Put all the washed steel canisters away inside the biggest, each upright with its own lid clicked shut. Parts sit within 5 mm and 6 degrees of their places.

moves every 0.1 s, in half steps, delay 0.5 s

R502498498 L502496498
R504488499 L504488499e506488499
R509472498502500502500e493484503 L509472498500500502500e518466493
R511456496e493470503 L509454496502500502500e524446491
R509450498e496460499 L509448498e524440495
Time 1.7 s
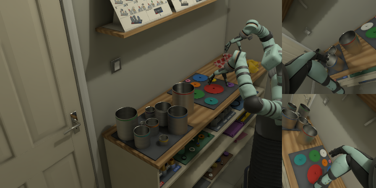C530 R648692714500600500406500534080t513490603i518589604m503590605e718682751 L600703620500600500594500466081t513510603i518411604m503410605e626694547

R502454498e495460497 L502454498e518446500
R496466501e494466499 L496468501e512454500
R491484504498500498500e493478503 L491484502e506470499
R493498503e493494503 L493498503500500498500
R498500500
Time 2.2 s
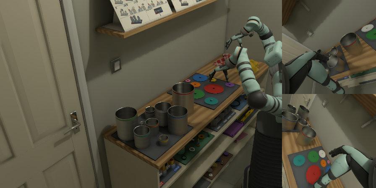C530 R649685713499600501406499534080t513490603i518589604m503590605e718678751 L601695620499600500594501466081t513510603i518411604m503410605e630687545

hold
L505492497500500502500
hold
B501501500
B503505500
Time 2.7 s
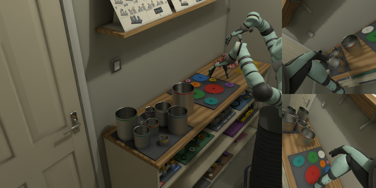C530 R648680714501600500406501534080t513490603i518589604m503590605e717671751 L600690620501600500594499466081t513510603i518411604m503410605e633676545

B506511500
L497500495 B509517500
B512522500
B516528500
B519534500
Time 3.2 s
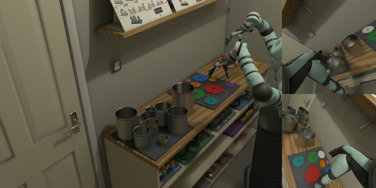C530 R648679713500600500406500534080t513490603i518589604m503590605e717671751 L600690620500600500594500466081t513510603i518411604m503410605e633676544

B522539500
B524543500
B527547500
B529551501
B530554501
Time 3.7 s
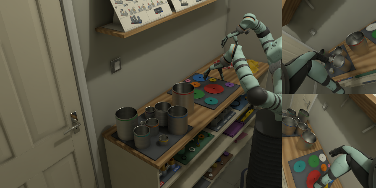C530 R637679704500600500406500534080t513490603i518589604m503590605e708671743 L590690611500600500594500466081t513510603i518411604m503410605e624677537

B532557500
B533559500
B534560500
B535561500
B535562500
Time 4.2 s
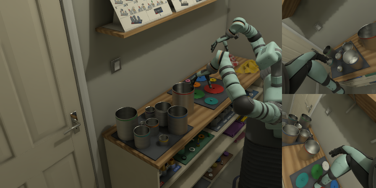C530 R617679687500600500406500534080t513490603i518589604m503590605e686671725 L570690594500600500594500466081t513510603i518411604m503410605e602676518

B534562500
B534561501
B534559501
B532557500
B531555500
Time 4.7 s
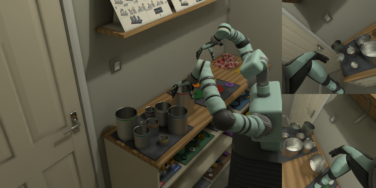C530 R585679660500600500406500534080t513490603i518589604m503590605e657671700 L538690567500600500594500466081t513510603i518411604m503410605e574676494

B529551500
B527548500
B524544500
B522539500
B520534500
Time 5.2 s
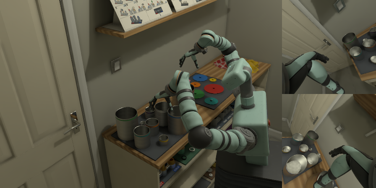C530 R556679635500600500406500534080t513490603i518589604m503590605e628671675 L509690541500600500594500466081t513510603i518411604m503410605e545676468

B517529500
B513523500
B510518500
B506512500
B503506500
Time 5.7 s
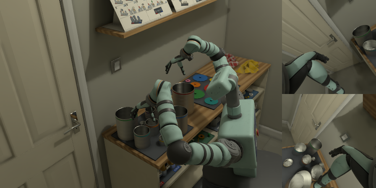C530 R535679616500600500406500534080t513490603i518589604m503590605e606671656 L487690523500600500594500466081t513510603i518411604m503410605e522676449

hold
hold
hold
hold
hold
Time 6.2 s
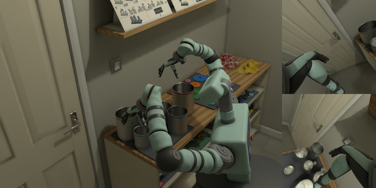C530 R526679608500600500406500534080t513490603i518589604m503590605e596671647 L478690515500600500594500466081t513510603i518411604m503410605e512676440

hold
hold
hold
hold
Rt500497499i500504498m500502499
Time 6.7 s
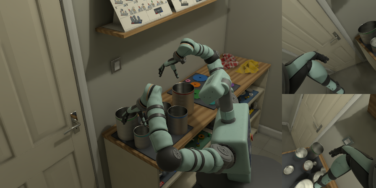C530 R526679609500600500406500534080t513490603i518589604m503590605e595671647 L478690516500600500594500466081t513510603i518411604m503410605e511676440

Rt500490495i500512494m500508496
Rt498484491i500515491m500514492
Rt498483488i500519486m500516489
Rt500487489m500512490
Rt501493493m500509492
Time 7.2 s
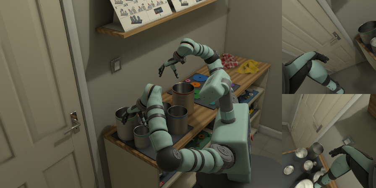C530 R526679609500600500406500534080t513490603i518589604m503590605e595671647 L479690515500600500594500466081t513510603i518411604m503410605e512676440

hold
hold
R496504501t501502502i500497503m500497503 L499498496500498500500
R485510501500502500500t500508507i500491507m500490508 L494500491500496500500
R471522504500506500500t500511509i500489509m500488509 L488500481500494500500
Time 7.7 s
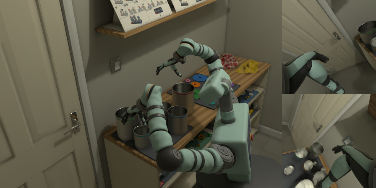C530 R526679609500600500406500534080t511471591i518608592m503607594e595671647 L478690515500600500594500466081t513510603i518411604m503410605e512676440

R456534507500508500500t500510508i500488509m500488509 L483502474500490500500
R441546510500512500500t500507505m500495504 L475504464500486500500
R428556512500514498500t500504502i500493504m500495503 L469506453500484500500
R422562513500514500500t500504502m500496502 L466508444500482500500
R418564514500516500500i500495502m500497501 L466508436500478502500
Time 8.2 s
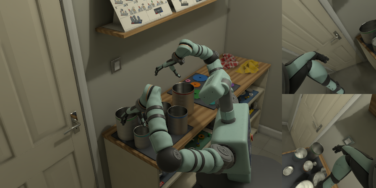C530 R523681609500600500406501535080t513473593i518605594m503605596e594671647 L477690514500600500595500468081t513510603i518411604m503410605e512677439

R417566516500516500500t501510503i500488504m500492502 L467506432500476502500
R419566516500516500500t500498499i500501500m500499500 L467508430500478500500
R419566516500516502500t500501500i500503499m500501500 L470508429500478500500
R417564516500516502500t500497500 L476508428498478500500
R417566516500516502500 L478508426498478502500
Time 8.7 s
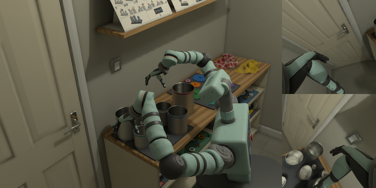C530 R504697613502600499411503546080t513483600i518594602m503595603e583675646 L469693502500600500598500482081t513510603i518411604m503410605e514680434

R417566516500516502500 L481506425500478502500
R421566517500516502500t500501500 L485506425500478500500
R430564514500516502500 L489508426498480500500
R447558512500512502500 L491506433498482500500
R465552509500508502500 L495502444500484500500
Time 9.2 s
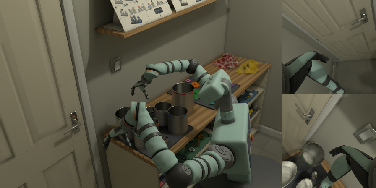C530 R480716617504600498420504560080t513485601i518593602m503594603e565682641 L460696482500600500600500504081t513510603i518411604m503410605e519684426

R480536506 L499500455500488502500
R493520505502502502500 L503500466498490502500
R500508502 L502500478
R502502500 L503498486500496500500
hold
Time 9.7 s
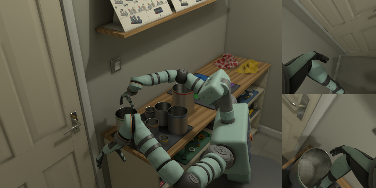C530 R462732620505600496428506569080t513486602i518593602m503594603e549692632 L455699463501600500598499522081t513510603i518411604m503410605e525688419

hold
hold
hold
hold
R504494501
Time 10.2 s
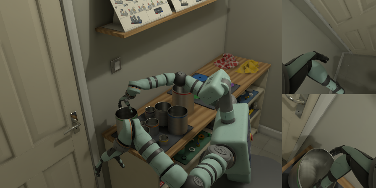C530 R459739621504600497430505571080t513486601i518593602m503594603e546696630 L455699454500600500595500530081t513510603i518411604m503410605e528689416

R506494501 L505494503
L505492503
R505496503
L504496501
hold
R502498500
R504504501
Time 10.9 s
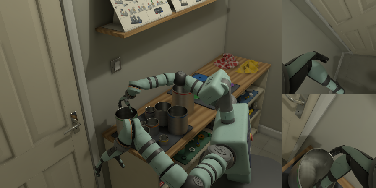C530 R459738621503600497430505571080t513486601i518593602m503594603e546696630 L455699454500600500595500530081t513510603i518411604m503410605e528689416

R506512501
R506522501
R504530501498500500500
R504534501
R504538501
R504538501
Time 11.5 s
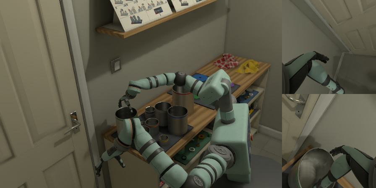C530 R459739621504600497430505571080t513486601i518593602m503594603e546696631 L455699454500600500595500530081t513510603i518411604m503410605e528689417

R504536501
R504526501
R502514500
R502504500
hold
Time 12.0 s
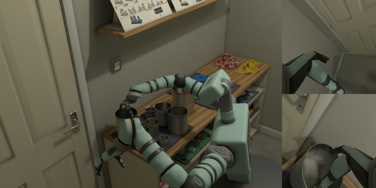C530 R460748621504600496430506571080t513486601i518593602m503594603e546700632 L455699454500600500595500530081t513510603i518411604m503410605e528689417

hold
hold
Rt500494497i500505497m500505497
Rt499489493i500511492m500511492
Rt500485489i500515489m500513490
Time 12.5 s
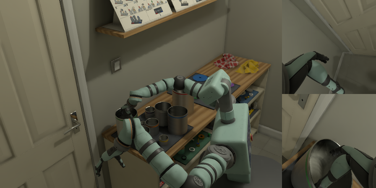C530 R460755621504600496430506571080t513486601i518593602m503594603e546704633 L455699454500600500595500530081t513510603i518411604m503410605e528689416

R504496501t502485488m500511491
Rt500486487m500513492
Rt500483485i500505496m500515492
Rt499481483i500506496m499517491
Rt501479482i500507496m499518490
R504492501t501477480i500508495m499520488e495508497
R504486501t503475478i500508494m499521487
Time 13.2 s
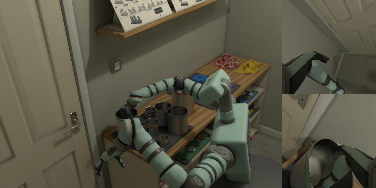C530 R460755621504600496430506571080t512482599i518604595m504598598e546704633 L455699454500600500595500530081t513510603i518411604m503410605e528689417

R504474501t504473476i500509493m499523485
R504460501t505471474m499524484
R504444501t505469471i500510492m499525482
R504430501t506467468m499526481
R504418501t506466466i501511492m499527480
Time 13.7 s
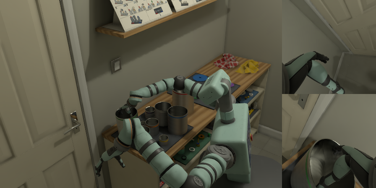C530 R460754621504600496430506571080t510483597i518605594m504599597e546704633 L455699454500600500595500530081t513510603i518411604m503410605e528689416

R504406501t507466466i501511492m499528479
R511400506t507466465i501512491m498529477
R520402512t508465465m498529476
R540418526502502500500i500512490m498530475
R565444540502506500500t509464464m498530474
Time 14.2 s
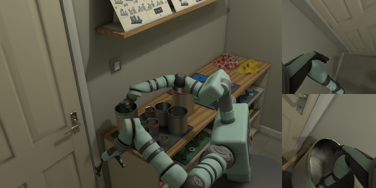C530 R460743621504600496430506571080t510484598i518605593m504601596e546698632 L455699454500600500595500530081t513510603i518411604m503410605e528689416

R583462554500508500500t509464464e561486553
R590472559498508500500t509463463i500511490m497529474
R592478560498508498500i500511490
R594480560500510498500m497529474
R594480560500512498500
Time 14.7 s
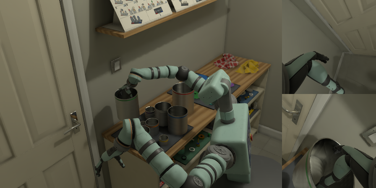C530 R464719624504600496430505571080t512485599i518607592m504603596e551686631 L455699454500600500595500530081t513510603i518411604m503410605e528689416

R594478560500512498500i500511491m497529474
R594480560500514498500
R594480560500516498500
R592480560500516498500m496529474
R592480560500516498500t507462462
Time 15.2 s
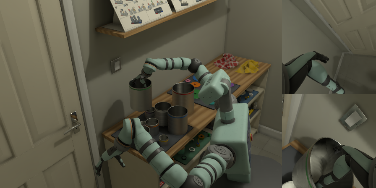C530 R487712639503600496436505577080t514486600i518608591m504605595e572682646 L455699454500600500595500530081t513510603i518411604m503410605e528689417

R591480563500516498500
R586480569500518498500t508461462
R583482572500518498500m497527474
R583484572500518498500t507461462
R584484566500518500500i501510492
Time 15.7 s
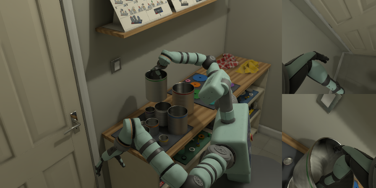C530 R513707656502600495447505584080t511487600i518609591m504606595e595683653 L455699454500600500595500530081t513510603i518411604m503410605e528689417

R586486556502518500500t506461463m497526475
R581496541502516498500
R569508522500512498500
R547512508500508498500i502509491
R526512501502506498500
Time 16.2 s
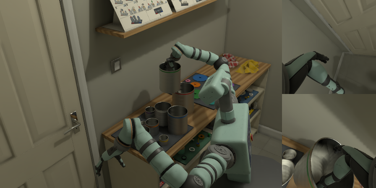C530 R536704675502600494461506592080t511487600i517609590m503607595e614688655 L455699455500600500595500530081t513510603i518411604m503410605e528689417

R512506500
R504500499i502509492m497526475
hold
Rt505461463i503509493m497525476
hold
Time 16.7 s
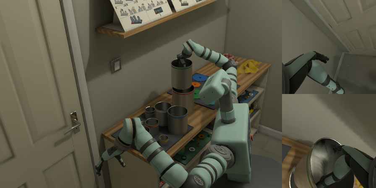C530 R554704685501600494472506596080t511488600i517609591m503607595e627694655 L456699455500600500595500530081t513510603i518411604m503410605e527689417

Rt504461463
Rm497526476
Ri503509493
R503496496498500500500
R505500495496500499500
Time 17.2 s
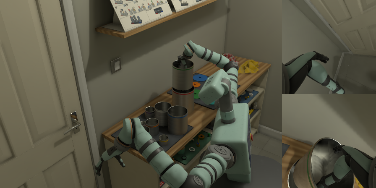C530 R556707685501600495474505596080t510487600i517609590m503606595e628695654 L455699455500600500595500530081t513510603i518411604m503410605e527689417

R507508495496500499500
R505516495496500499500
R503524495t504462464
R503532496
R502544498
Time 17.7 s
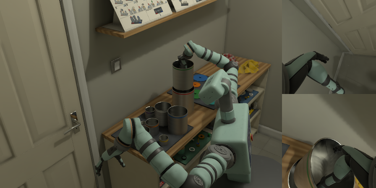C530 R556707685501600495474506596080t509487600i517609591m504606595e628695654 L455699455500600500595500530081t513510603i518411604m503410605e527689417

R502558498i504509493
R502568498m496526476e515518499
R504570499e513520498
R502570498
R502572498
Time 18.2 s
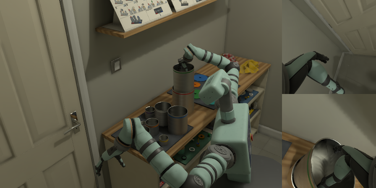C530 R557714684502600491474509596080t507487600i517609591m504606595e631697654 L455699455500600500595500530081t513510603i518411604m503410605e527689417

R502570498i504509492
R502568498t506462464m496526476
R502560498e500508502
R502548498
R502532498
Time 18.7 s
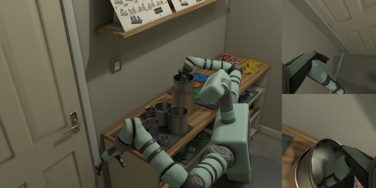C530 R557734684502600491474509596080t506487600i517608591m504606595e635701653 L455699455500600500595500530081t513510603i518411604m503410605e527689417

R502518498
R502506498t507462464
hold
R502496498i505510492
Rt509462464
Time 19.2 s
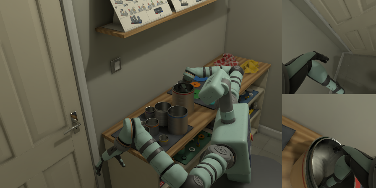C530 R557753685502600491474509596080t505487599i517608591m504606594e637703653 L455699455500600500595500530081t513510603i518411604m503410605e527689417

hold
Rt509462464
hold
R501496496t509462464m496526475
hold
R500494498t509462464i506510492
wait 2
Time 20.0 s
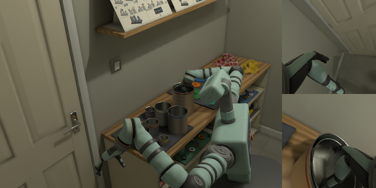C530 R557756685502600491474509596080t502487599i517608591m503606594e637703653 L455699455500600500595500530081t513510603i518411604m503410605e527689417

Rt509462464
R502494498500500500500t508483491i501500500m500502498
Rt506485493i501497503m500501499
Rt506490497i502491508m501497503
Rt505498502i501486511m501493507
Rt505503503i502484510m502489509
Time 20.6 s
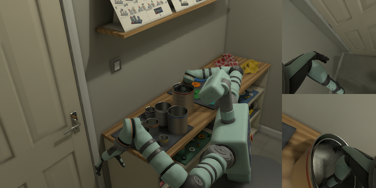C530 R557756684502600491474509596080t502488599i517609591m503607594e636703653 L455699455500600500595500530081t513510603i518411604m503410605e527689417

Rt504505503i501487506m502489507
Ri501493503m501492504
hold
hold
hold
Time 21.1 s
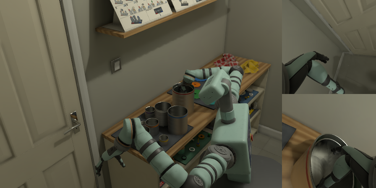C530 R557756684502600492474509596080t510484601i519599599m504600599e636703653 L455699454500600500595500530081t513510603i518411604m503410605e527689417

hold
hold
hold
hold
hold
hold
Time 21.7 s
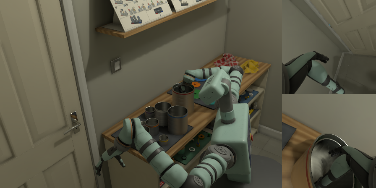C530 R557756684502600491474509596080t513490603i520589604m505590605e636703653 L455699454500600500595500530081t513510603i518411604m503410605e527689417

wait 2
R502488498t500508501i500491501m500495500
R502476498502500500500m500494500
R500458498504500501500t500507501i500493501m500494500
R500438498504500501500m500494500
R502418498506500501500
R502408498508500502500e498496502
R502416498508500502500e491496504
R502432498506500501500e489492504
R500452498
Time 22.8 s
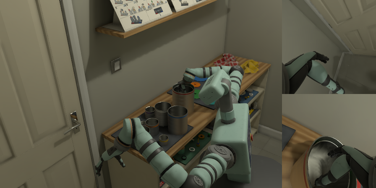C530 R557751684502600493474508596073t513497604i520581605m505585605e637702653 L455699455500600500595500530081t513510603i518411604m503410605e527689417

R500470498502500500500
R502486498
R502494498
hold
hold
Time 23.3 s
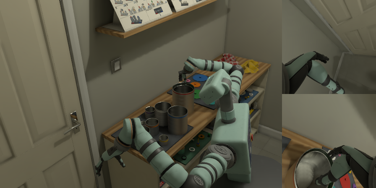C530 R557730684500600499474501597070t513498604i520581605m505581605e636701653 L455699454500600500595500530081t513510603i518411604m503410605e528689417

hold
hold
hold
R502498500
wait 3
B499494500
B496484500
R507500506500500500500 B494473501
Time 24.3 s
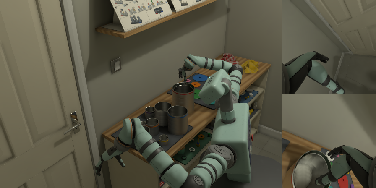C530 R557726684500600499474501597070t513498604i520581605m505581605e636700653 L455699454500600500595500530081t513510603i518411604m503410605e527689417

B492462501
B489453501
B487446501
B487442501
B486439501
B486438501
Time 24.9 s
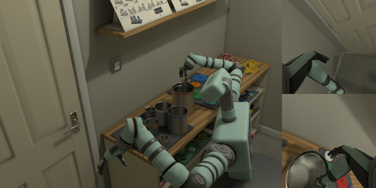C530 R560725689501600500474500596070t513498604i520581605m505581605e639701659 L458700458500600501595499530081t513510603i518411604m503410605e531689422

B487440501
B487444501
R499496496 B488449500
B490457500
B493467501
